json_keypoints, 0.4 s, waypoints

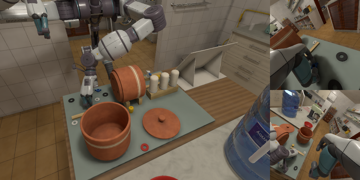R 535 -335 400, 1 -1 -100, 100 0 1, 29, tips 24 24 133, 25 92 135, 9 54 93. L 623 -232 13, 0 1 -100, -92 38 0, 7, tips 24 -38 133, 27 -75 135, 9 -55 79. Base. Camera 1314 -276 656, -68 35 -64, 44 90 2
{"right": {"points": [534.6, -333.9, 519.9, 510.9, -334.5, 399.7, 559.6, -334.6, 400.0], "thumb": [23.8, 24.1, 133.0], "index": [24.5, 92.0, 135.2], "middle": [8.5, 54.3, 92.8]}, "left": {"points": [622.8, -232.9, 133.3, 610.7, -227.0, 13.3, 635.8, -237.3, 13.3], "thumb": [24.4, -37.6, 132.5], "index": [26.7, -75.4, 135.0], "middle": [8.7, -54.9, 78.9]}, "base": [0.0, 0.0, 0.000]}

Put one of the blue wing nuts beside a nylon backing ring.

{"right": {"points": [534.7, -333.9, 519.9, 511.1, -334.5, 399.7, 559.7, -334.6, 400.0], "thumb": [23.9, 24.4, 133.0], "index": [24.6, 91.9, 134.5], "middle": [8.5, 54.4, 92.6]}, "left": {"points": [622.9, -233.0, 133.0, 611.7, -227.4, 13.0, 635.1, -237.0, 13.1], "thumb": [24.0, -37.3, 132.1], "index": [27.6, -75.2, 134.9], "middle": [8.7, -54.6, 78.8]}, "base": [-0.1, 0.0, 0.000]}
